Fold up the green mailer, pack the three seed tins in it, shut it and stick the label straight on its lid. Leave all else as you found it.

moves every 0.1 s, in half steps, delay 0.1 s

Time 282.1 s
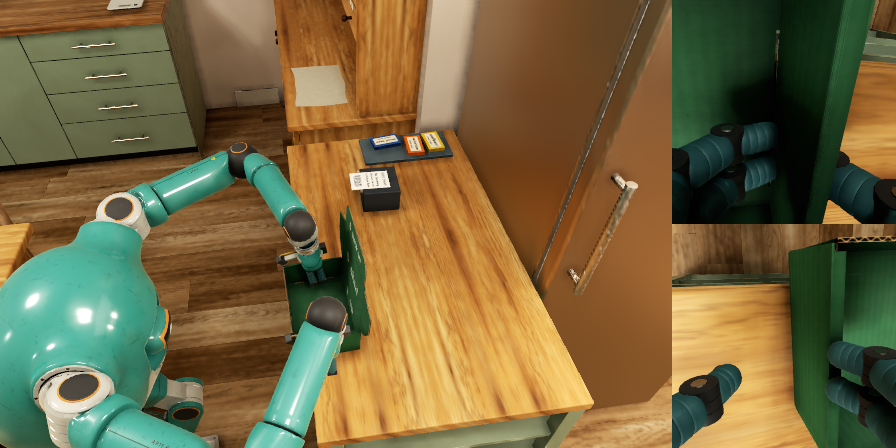C545 R487745396495595529484470594050t500466645i512533647m488533646e457704313 L479757458511597521481481596005t500511645i512490643m488490645e433702510

L504512505501500503500t500494498i500502500m500503500
L503514502502500504500t500496498m500502500
L503516502503498502500i500501500
L503514502503498502500t500497499
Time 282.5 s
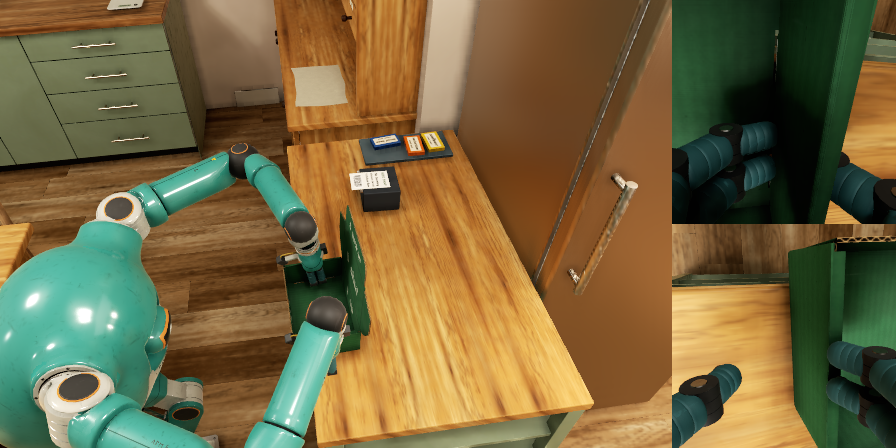C545 R487745396495595529484470594050t500466645i512533647m488533646e457704313 L479758458510597523481480596006t500512645i512489643m488489646e433702509

L502512501503500502500i500500501m500502500
Lm500501500
hold
Lm500502500
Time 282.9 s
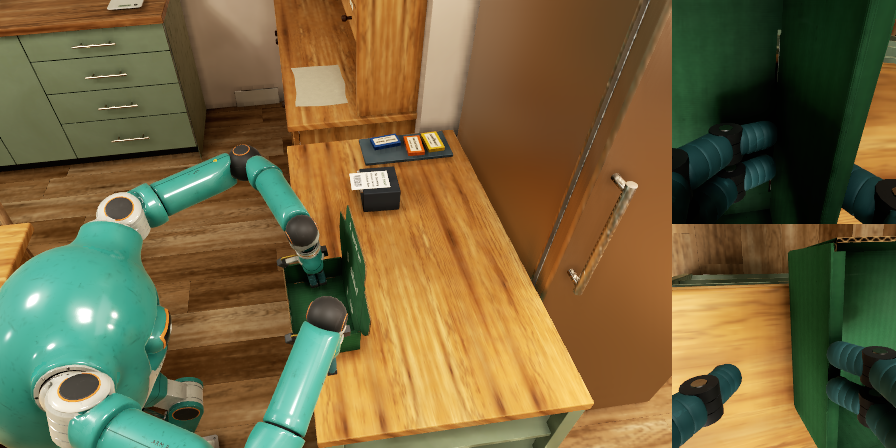C545 R487745396495595529484470594050t500466645i512533646m488533646e457704313 L480759458510596525481478596007t500512645i512489644m488489646e434703508

Ri500502501
Lt500498500m500501500
Lt500499500m500500499
Lt500501500i500498500m500498500
Ri500502502 Lt500503499i500496500m500497500
Rm500500501 Lt500504499i500495500m500496500
Lt500503500i500495501m500496500
Li500495501
Li500495502m500496501
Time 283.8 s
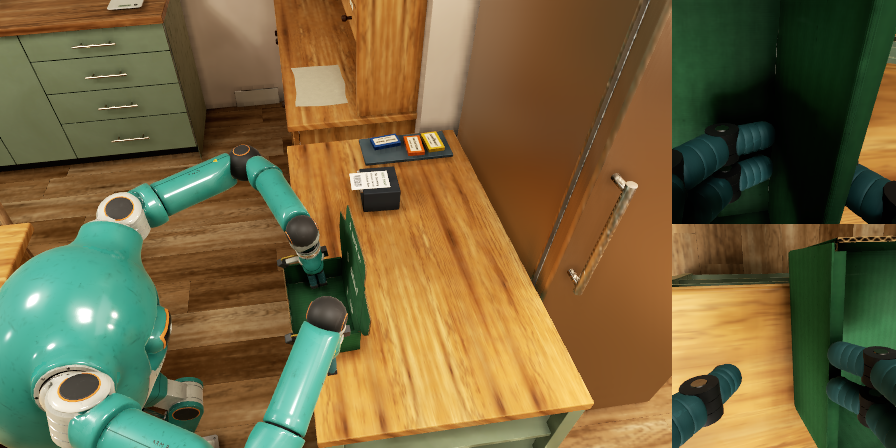C545 R487746396495595529484470594050t500466645i512533646m488533646e457704313 L480759458510596525481478596013t500516645i512487643m488486645e434703508

L502504501i500495502
Ri500502502m500501500 Li500495502
L503504499i500494502m500497501
hold
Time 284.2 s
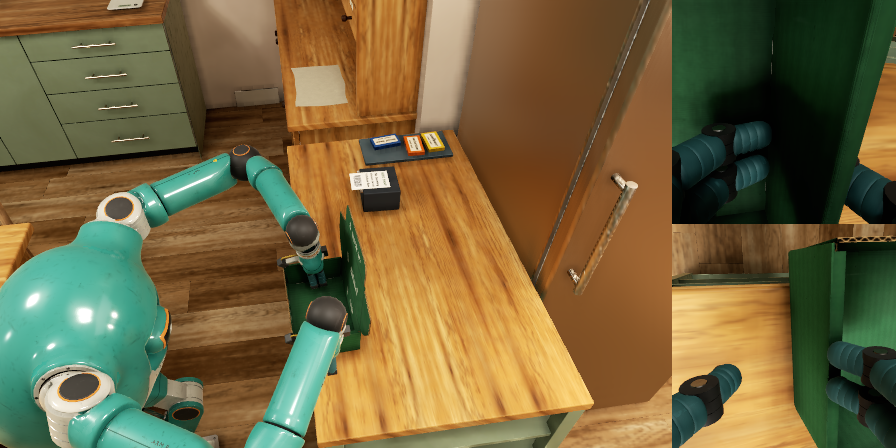C545 R487745396495595529484470594050t500466645i512533646m488533647e457704313 L480759458510596525481478596016t500517645i512485643m488484646e434703508

Li500495503
Rm500501501
hold
L496504502494500499500i500495502m500501500
L489502503482502494500
